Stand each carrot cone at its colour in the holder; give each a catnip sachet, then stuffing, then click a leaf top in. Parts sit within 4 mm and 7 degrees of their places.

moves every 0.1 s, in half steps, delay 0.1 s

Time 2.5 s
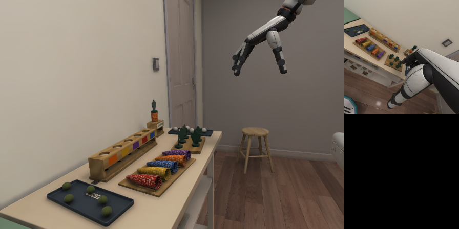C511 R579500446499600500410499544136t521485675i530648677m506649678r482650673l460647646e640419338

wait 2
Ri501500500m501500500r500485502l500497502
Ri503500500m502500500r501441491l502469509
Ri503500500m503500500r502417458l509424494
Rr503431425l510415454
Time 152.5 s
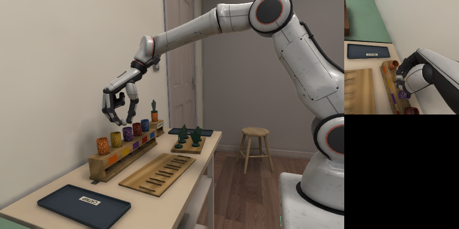C511 R444540427501600500407501463016t522547676i534583678m509585677r486558586l470557578e562466395

R432510441499496504500
R446514455
R470526474499498502500
R489530491
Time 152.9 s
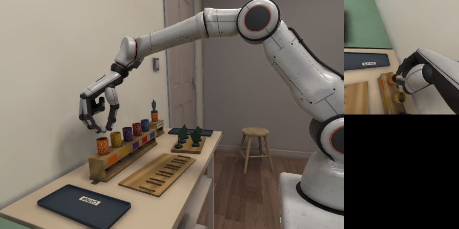C511 R432544416501600500408501460016t522547676i534583678m509585677r486558586l470557578e555470394

R500520503
hold
R503498502500500503500
hold
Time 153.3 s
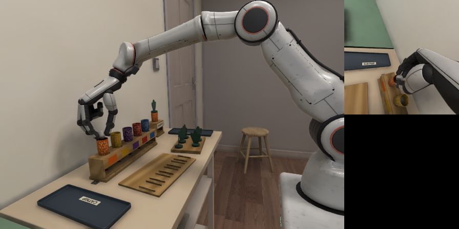C511 R432547416500600500408500460016t522547676i534583678m509585677r486558586l470557578e555470394

hold
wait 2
R503498502
R505500504
hold
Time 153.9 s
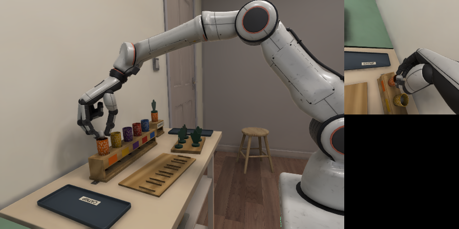C511 R432547417500600500408500460016t522547676i534583678m509585677r486558586l470557578e555470394

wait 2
Rt500501500i499500500m500501500
Rt500498500i500504500m500503500r500500503l500500502
Rt500494500i500509500m500507500r500498504l501499506
Rt500493500i500509500m500507500r500498505l500498506
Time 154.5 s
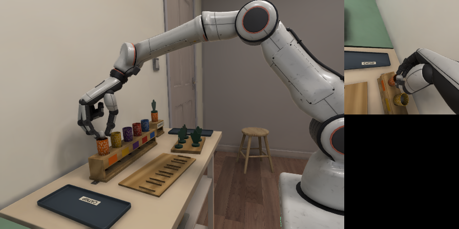C511 R432547417500600500408500460020t522545676i533586678m509588677r486558588l469557579e555470394

Rr500500503
Rr500500503
R502496501r500501502
hold
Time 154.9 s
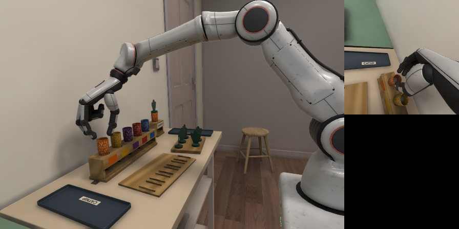C511 R432547417500600500408500460033t521539676i533593678m509594677r486556593l469555584e555470394

R503494500l501500500
R503490500
R506482505
R516476515
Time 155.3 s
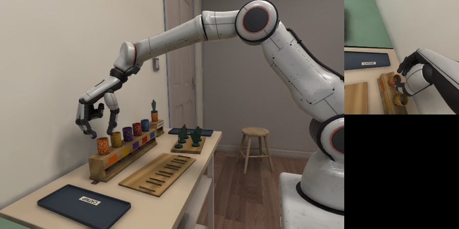C511 R432545417500600500408500460033t521539676i533593678m509594677r486557593l470555584e555470394

R532478533
R551484555
R564490574500502500500
R570492579
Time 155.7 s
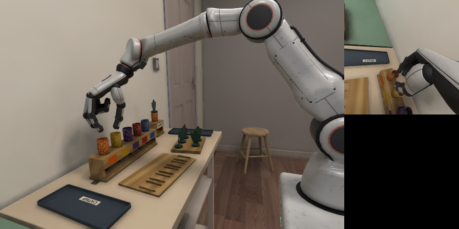C511 R440542426499600500408499461033t521539676i533593678m509594677r486557593l470555584e561467396

R572494577
R573498578
R572500580
R570504579500502497500
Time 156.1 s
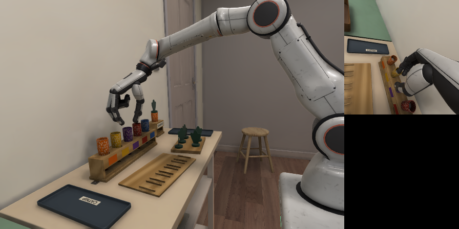C511 R455541443499600500408499461033t521539676i533593678m509594677r486557593l470555584e568465400

R570504579
R570506579
R570510576
R569512577
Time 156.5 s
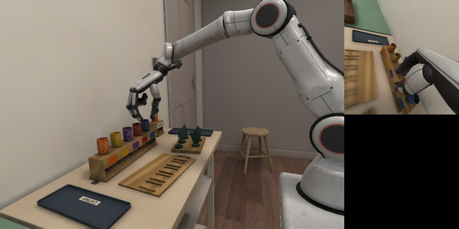C511 R470542460499600500407499462033t521539676i533593678m509594677r486557593l470555584e572465405

R570514579
R569516577501502498500
R570518576
R569520575
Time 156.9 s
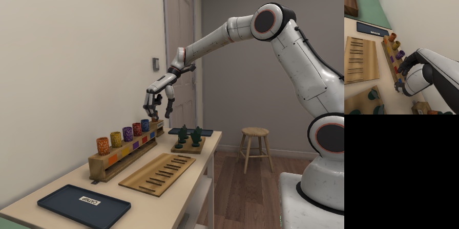C511 R485546477499600500407499463033t521539676i533593678m509594677r486557593l470555584e575467413

R567522576
R567524576498502499500
R565524569
R557522560
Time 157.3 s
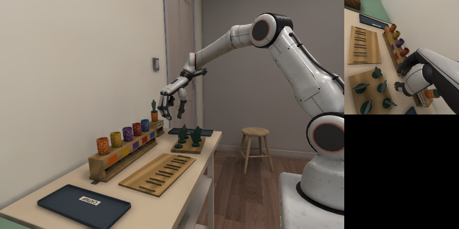C511 R499551494499600499407498464033t521539676i533593678m509594677r486557594l470555584e577473422

R544516548
R532512533
R519506520
R508502506
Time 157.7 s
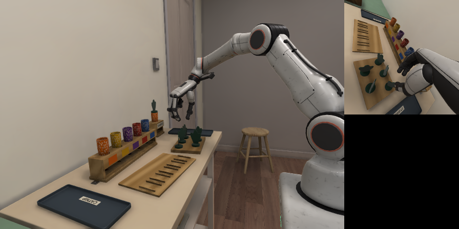C511 R508555504499600499407498464033t521539676i533593678m509594677r486557593l470555584e579476428

hold
hold
hold
hold
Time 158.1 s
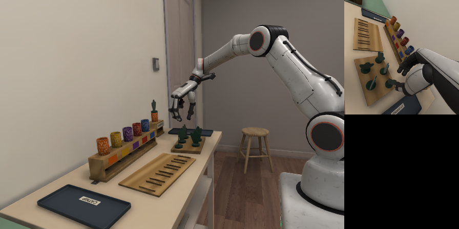C511 R508555505499600499407499464033t521539676i533593678m509594677r486557593l470555584e579476428

R501498496
R499498494
hold
R501496498
hold
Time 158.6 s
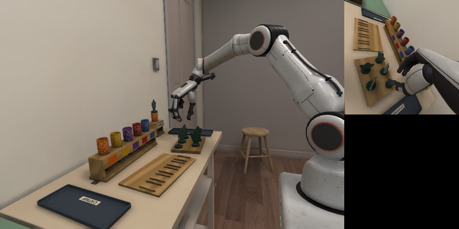C511 R508555504499600499407499464033t521539676i533593678m509594677r486557593l470555584e579476428

R501500498t500502500i500499500m500498500
R501512498t500504500i500496500m500496500
R501526498503500500500
R503532500t500504500i500496500m500496500
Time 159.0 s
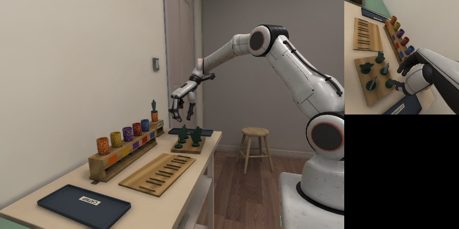C511 R508557504499600500407499464028t522542676i533591678m509591678r486557593l470555584e579476428

R502534497t500503500i500496500m500496500
R501550498t500503500i500496500m500496500
R501566498t500503500i500496500m500496500
R501562498t500503500i500496500m500496500
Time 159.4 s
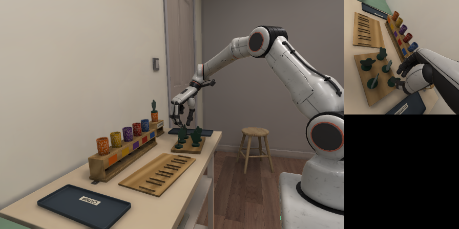C511 R508567504500600500407500464019t522546676i533586678m509586678r486557593l470555584e578478430

R502544497t500503500i500496500m500496500
R501522498t499503500i500496500m500496500
R501510498t499503500i500496500m500496500
R501502498t500504500i500496500m500496500
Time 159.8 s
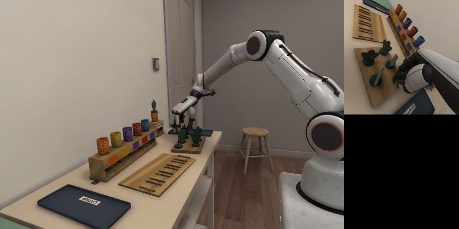C511 R508576505500600500407500464010t521549676i533581678m509581678r486557593l470555584e577480431

Rt500504500i500496500m500496500
Rt500504500i500496500m500496500
Rt500502500i500495500m500495500
R501494498t500504499i500499500m500499500
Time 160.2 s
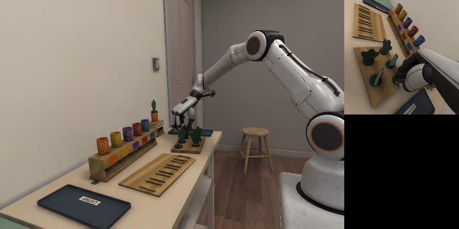C511 R508576505499600501407500464003t521552677i534576678m509577678r486557593l470555584e577480431

R501488498t501514495i499495497m500495497r500501497l500501497
R502470497t502523491i498491495m499492494r500500496l501500496
R500450497500502500500t502518494i498492497m499493496r500500496l501501496
R494426495500506500500t501515495m499493497r500500496l501501496
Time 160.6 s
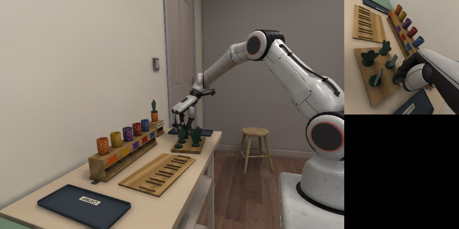C511 R508572505499600501407500464000t522556675i534575677m509575676r486557590l470556581e578478430

R482412491500512500500r500500496l501501496
R460410483500520500500t502515495r500501496
R436420475500528500500t502517494i498491496m500492496r500501496l500501497
R421430468500534500500t502519493i498490496m500491496r500501496l500501497
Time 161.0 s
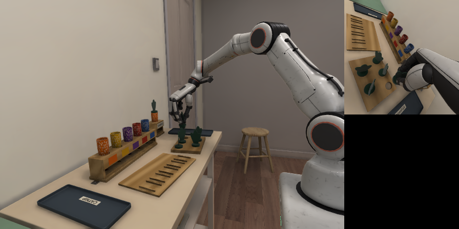C511 R502554502499600500403499475000t521556676i533575678m508575677r486558585l470557577e578473422

R415440466500536500500t503522492i497489495m499490495r499501496l500501497
R410450465502538501500t503523491i497488495l500501497
R408460465503538502500t503524491m499489495r499502498
R412472466503538502500l500501499
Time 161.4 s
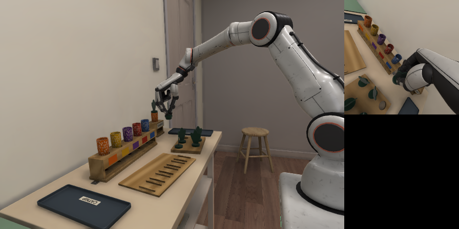C511 R483543495500600499400501503000t521556676i533574677m508575677r486558581l469559573e574469414

R412480466503538502500
R420488470503534502500m499489494r500502499
R433494475503526502500
R451500482502520501500
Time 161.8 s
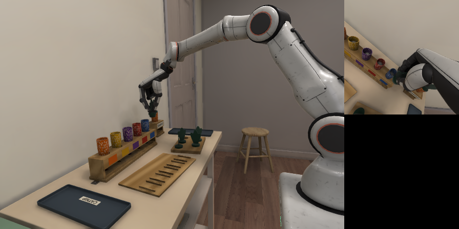C511 R465539489500600500404500529000t522556676i533574677m509574677r486561580l469559572e568468409

R467502487502514501500
R487500494
R497500498500502503500t502521492m499491495
Rt501516495i498491497m499493497
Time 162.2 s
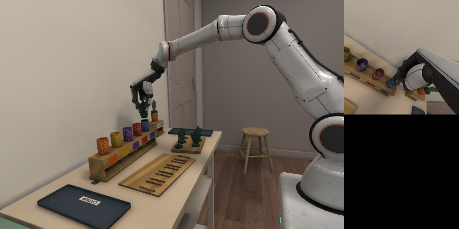C511 R459539487500600500407500537000t522556676i533574677m509574677r486561580l469559572e566469408

hold
hold
Rm500492496
hold
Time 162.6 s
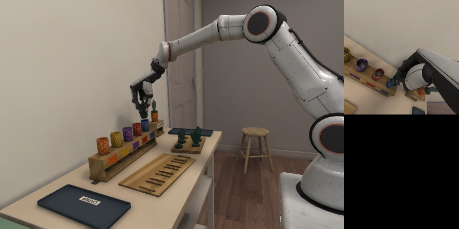C511 R459540487499600500407499537000t521556676i534574678m509575677r486561580l469559572e567468408

R503498500
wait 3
R503504502500504500500
R505510504499508502500
R503514502499510502500
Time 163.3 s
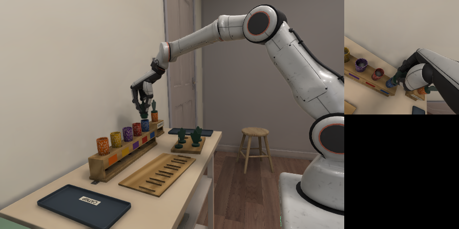C511 R459541487499600499408499540000t521556676i534574678m509575677r486561580l469559572e567468408

R503516500500508503500
R501518498502504501500
R502518497
R502516497
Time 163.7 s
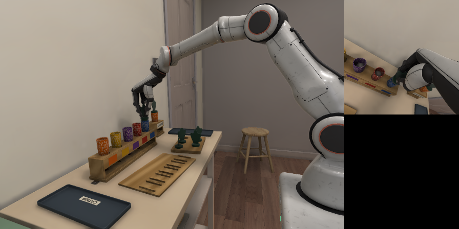C511 R459545487498600499410499543000t521556676i534574678m509575677r486561580l469559572e567468407

R501512498
R501516498t502518493
R501520498t502520493i497490496m499490495
Rt503523491i497489495m499489494
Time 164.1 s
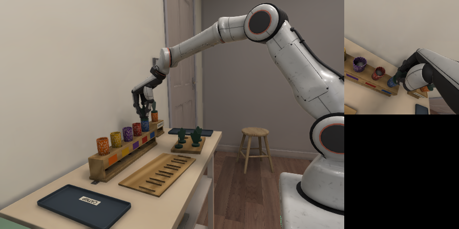C511 R459545487498600500410498543000t521556676i533574678m509575677r486561580l469559572e567468407

R501518498t503525490
R503508500t503526490i497488495m498489494
R503496500
R503486500
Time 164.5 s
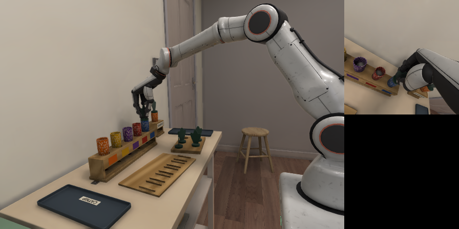C511 R459545487498600499410499543000t521556676i533575678m508575677r486561580l469559572e567468407

R501478498t503522492i498488496m500490495
R501480498t502517494i499491497m500492497
hold
R503496500t502518494m499492496
